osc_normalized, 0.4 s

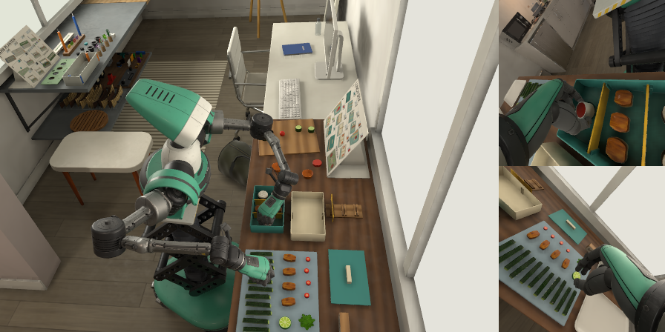R 371 -457 1056, 0 0 -100, 98 17 0, 13, tips 15 33 125, 24 61 125, 6 61 125, -10 40 66, -21 39 59. L 368 -92 892, 1 -1 -100, 74 67 0, 18, tips 15 -23 124, 15 -69 125, 7 -44 68, -10 -40 61, -21 -39 55. Base. Camera 486 -1142 2214, -12 72 -69, 99 9 -7

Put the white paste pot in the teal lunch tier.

[0.000, 0.000, 0.000, 0.000, 0.000, 0.000, 0.73, 0.000, 0.000, 0.000, 0.000, 0.000, 0.000, 0.000, 0.000, 0.000, 0.000, 0.000, 0.000, 0.000, 0.000, 0.000, 0.001, -0.001, 0.015, -0.006, -0.004, 0.000, 0.93, 0.000, 0.000, 0.000, 0.000, 0.000, 0.000, 0.000, -0.001, -0.026, 0.001, -0.002, -0.019, -0.005, -0.004, -0.014, 0.000, 0.000, 0.000]
